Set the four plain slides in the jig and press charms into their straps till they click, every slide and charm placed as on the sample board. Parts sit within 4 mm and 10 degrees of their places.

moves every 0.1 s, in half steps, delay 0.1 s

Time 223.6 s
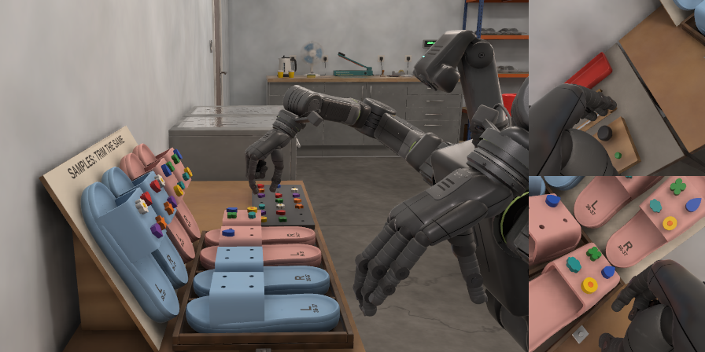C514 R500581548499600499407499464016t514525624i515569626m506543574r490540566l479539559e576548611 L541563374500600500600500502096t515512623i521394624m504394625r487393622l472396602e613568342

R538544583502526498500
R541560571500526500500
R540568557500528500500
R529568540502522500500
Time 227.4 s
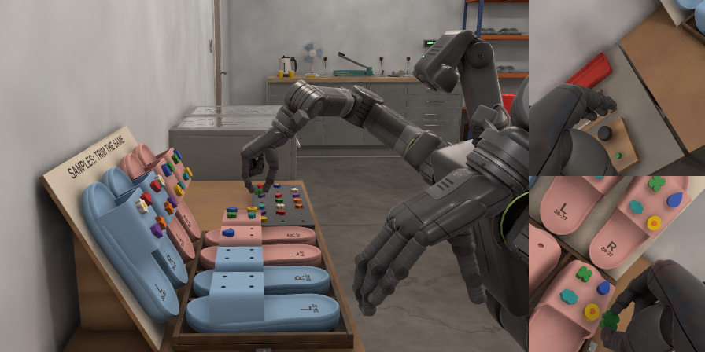C514 R495578533501600500400501495007t515532624i515563626m506545564r490541558l478541552e563538601 L541563374500600500600500502096t515512623i521394624m504394625r487393622l472396602e612568342

R457510403e430468421
R461512409500502502500t500507499i501491498r500501500
R466510423500502502500
R476506446
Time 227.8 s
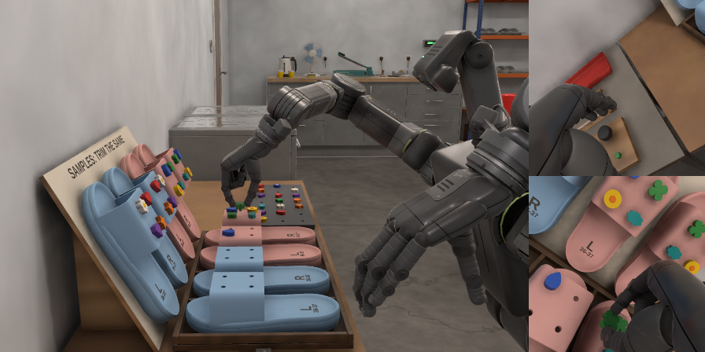C514 R486580512501600500400501497007t515532624i515563626m506545564r490541558l478541552e548530584 L541563374500600500600500502096t515512623i521394624m504394625r487393622l472396602e612568342

R488502471
R497498490
hold
hold
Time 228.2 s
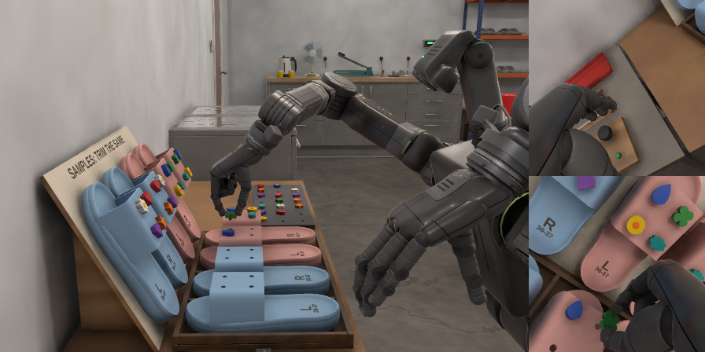C514 R482581504500600500400500498007t515532625i515563626m506545564r490542558l479541552e543530577 L541563374500600500600500502096t515512623i521394624m504394625r487393622l472396602e612568342

R502500502
R502504502500502500500
R502512502
R504518502500502500500
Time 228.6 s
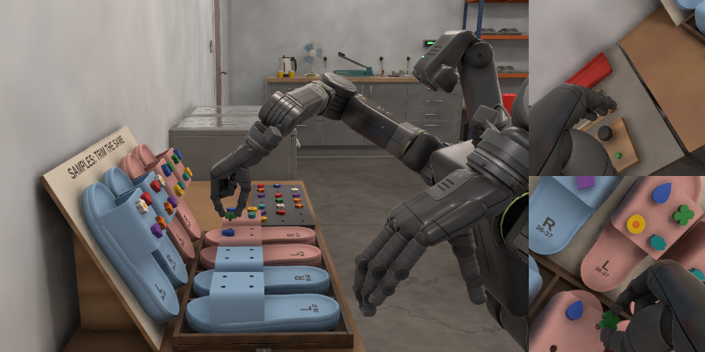C514 R482582504500600500400500498007t515532625i515563626m506545564r490542558l479541552e543530577 L541563374500600500600500502096t515512623i521394624m504394625r487393622l472396602e612568342

R504520502
R502516502500502500500
R502514502
R502512502
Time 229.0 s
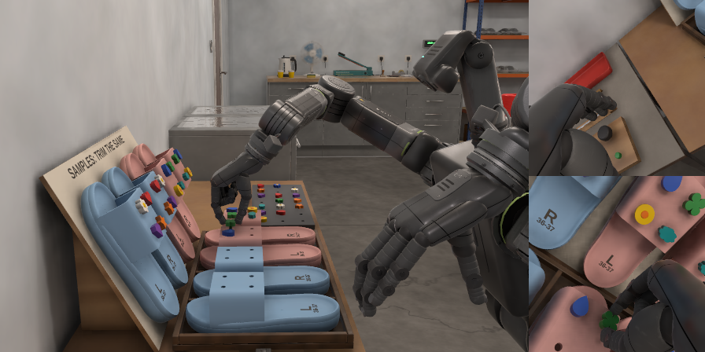C514 R482586504500600500400500500007t515532625i515563626m506545564r490542558l479541552e542531577 L541563374500600500600500502096t515512623i521394624m504394625r487393622l472396602e612568342

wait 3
Rt501504499i501496499
Rt500499500i500499500
Ri500501500
Rt500498500i500502500
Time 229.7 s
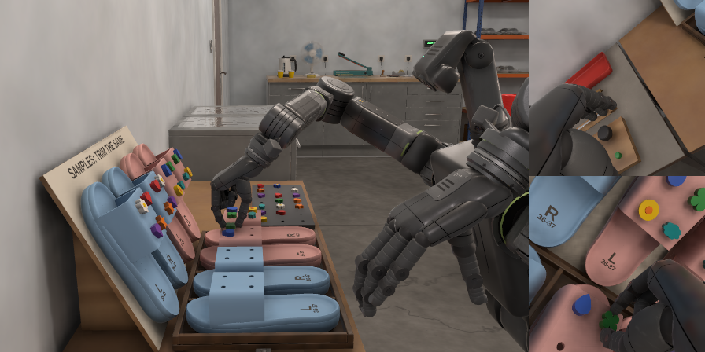C514 R482588504500600500400500500008t515531625i515563626m506545564r490542558l479541552e542532577 L541563374500600500600500502096t515512623i521394624m504394625r487393622l472396602e612568342

Rt500498500i500502500
Rt500497500i500503500
Rt500495500i499505500m500500502r500499502l500499502
Ri499503499r500497503l500499504
Ri500502499m500498505r500499506l500499503
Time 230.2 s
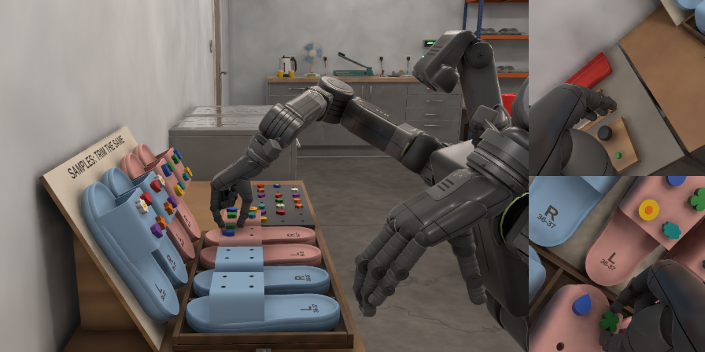C514 R482588504500600500400500500014t515527625i515567626m506545565r490542558l478541553e542532577 L541563374500600500600500502096t515512623i521394624m504394625r487393622l472396602e612568342

Rt500500499m500499504
Rl500500502
Ri500499500m500500502r500500502
Ri500499500m500500502r500500502
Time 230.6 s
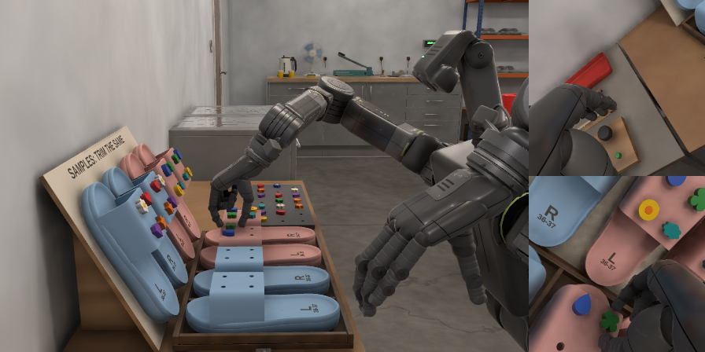C514 R482588504500600500400500500016t515525624i515569625m506544570r490541564l478540556e542532577 L541563374500600500600500502096t515512623i521394624m504394625r487393622l472396602e612568342

Rm500500502l501500502
R502496500m500500502
Rm500500502r500500501
R502492502m500500502l500500501
R502490502m500500502l500499501
R504486502
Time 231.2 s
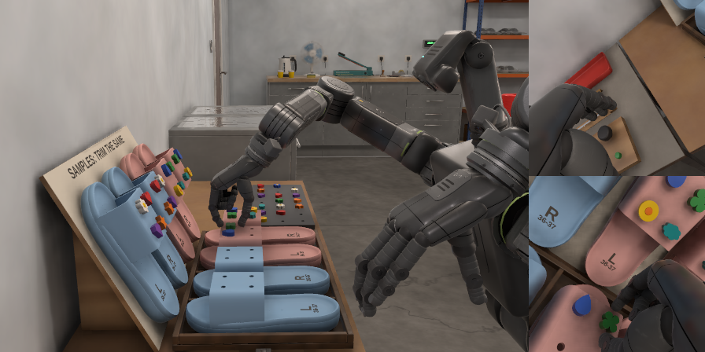C514 R483587504500600500400500500015t515525624i515569625m507543573r490540566l479540559e542532577 L541563374500600500600500502096t515512623i521394624m504394625r487393622l472396602e612568342

R508482501
R518482501e510486503
R528490502
R528498502
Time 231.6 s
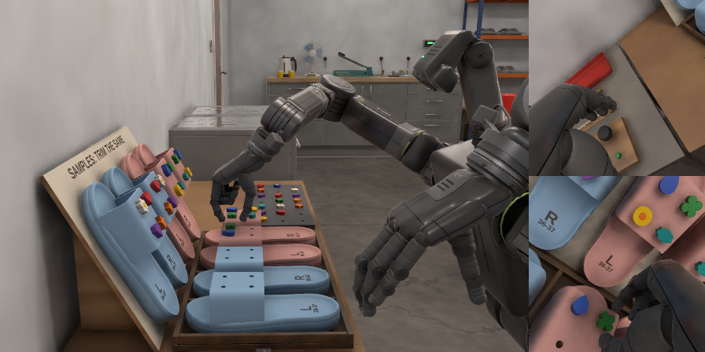C514 R484584504500600500400500500015t515525624i515569625m507543574r490540566l478539560e543530577 L541563374500600500600500502096t515512623i521394624m504394625r487393622l472396602e613568342

R518508501
R508518503
R504530502
R504528502
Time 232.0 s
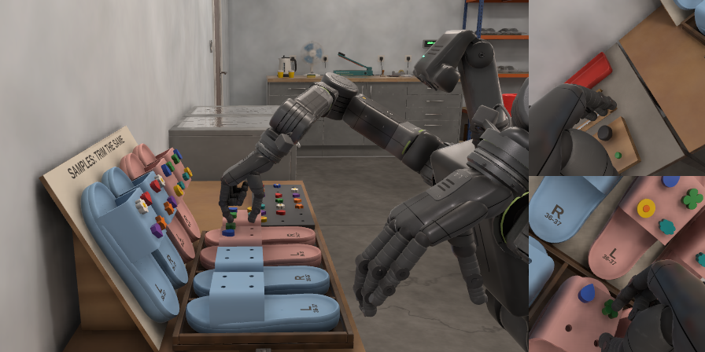C514 R488586504500600500400500500015t515525624i515568625m507543574r490540566l478539560e544530578 L541563374500600500600500502096t515512623i521394624m504394625r487393622l472396602e613568342

hold
R504526504
Ri500501501
hold
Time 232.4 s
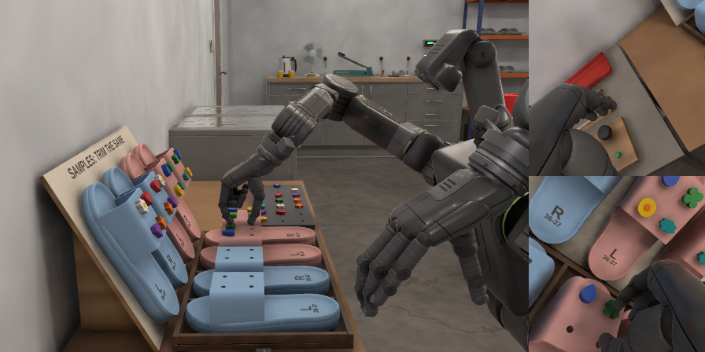C514 R487586504497600499400497500015t515525624i515567624m507543574r490540566l478539560e543531578 L541563373500600500600500502096t515512623i521394624m504394625r487393622l472396602e613567342

R506516502
R506500502i499502502
R505480514
R508458533500502496500e525484520
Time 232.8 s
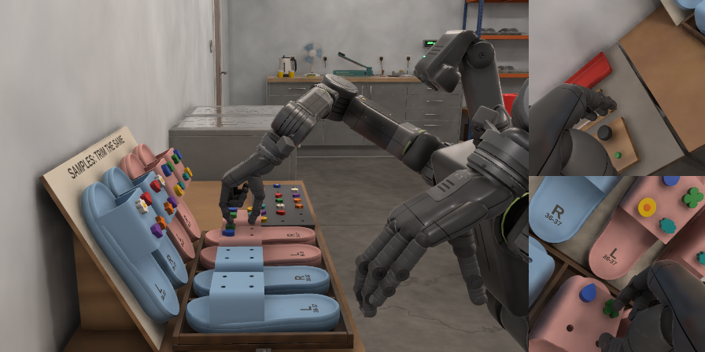C514 R488586504499600500400499500016t515525624i515569626m507543574r490540566l478539560e543531578 L541563374500600500600500502096t515512623i521394624m504394625r487393622l472396602e612568342

R512452561500508500500i500499500e539486537
R520472590500518500500e548500554
R520492610500522498500e553518566
R520500614500522498500i500499499e555526566
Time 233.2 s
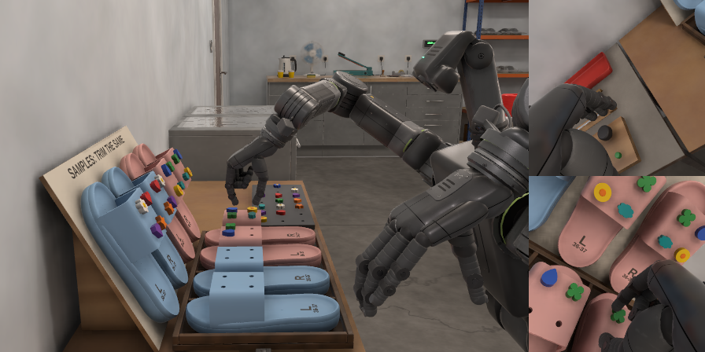C514 R490579519500600500400500508016t515526624i515569626m507543574r490540566l478539560e551530586 L541563373500600500600500502096t515512623i521394624m504394625r487393622l472396602e612568342

R520508612500520500500e559530565
R520514612500520500500
R520526610500520500500
R518542606502520500500
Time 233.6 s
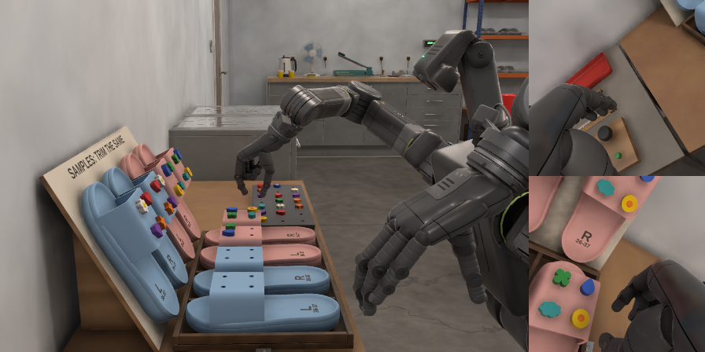C514 R494581542500600499403500523015t515526624i515568625m507543574r490540566l478539560e563536600 L541563374500600500600500502096t515512623i521394624m504394625r487393622l472396602e613568342

R519554598502518498500
R517562592500518500500
R515566575500516500500
R512564553500512500500e531532516
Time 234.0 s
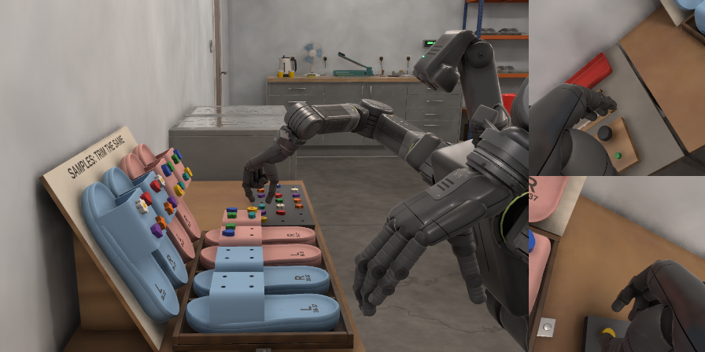C514 R497593562500600499407500536015t515526624i515568625m507543574r490540566l478539560e575549610 L541563374500600500600500502096t515512623i521394624m504394625r487393622l472396602e613568342

R508556529502506500500
R503546512
R502532502
R502514500
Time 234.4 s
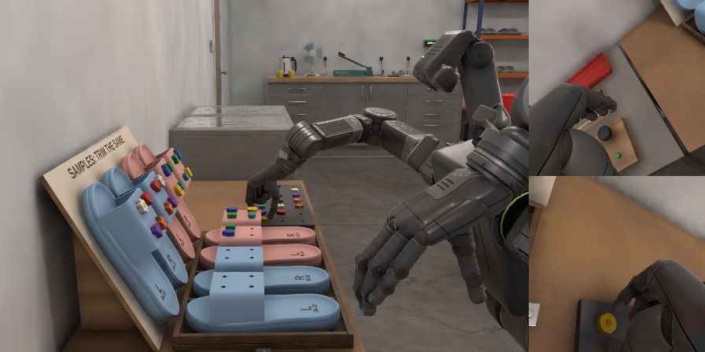C514 R498605568500600500408500540015t515526624i515568625m507543574r490540566l478539560e579554613 L541563374500600500600500502096t515512623i521394624m504394625r487393622l472396602e612568342

hold
hold
Rt500504500i500495500
Rt500510500i501490500
Rt501502500i501497500
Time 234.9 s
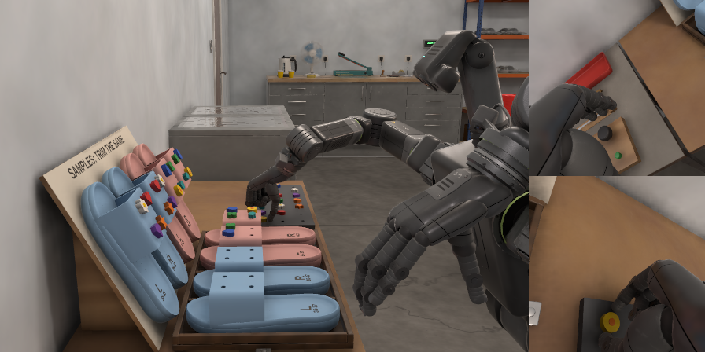C514 R498605568500600500408500539015t515526624i515568625m507543574r490540566l478539560e579555613 L541563374500600500600500502096t515512623i521394624m504394625r487393622l472396602e612568342

Rt501506499i501493498m500500497r500500497l501501498
hold
Rt501507498i501492498m500500497r500500497l501501497
Ri501494499m500500497r500500497l501500498
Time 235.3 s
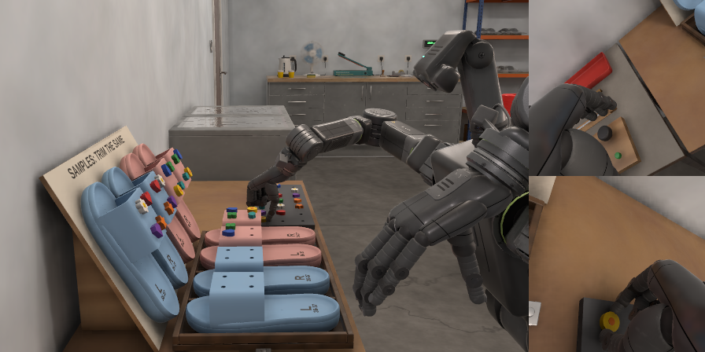C514 R498605568500600500408500540009t515530624i515564625m507543572r490540564l479539558e579555613 L541563374500600500600500502096t515512623i521394624m504394625r487393622l472396602e612568342

Rm500500497r500500497l500500498
Rt500507499m500500497r500500497l500500498
Rm500500497r500500497l500500498
hold
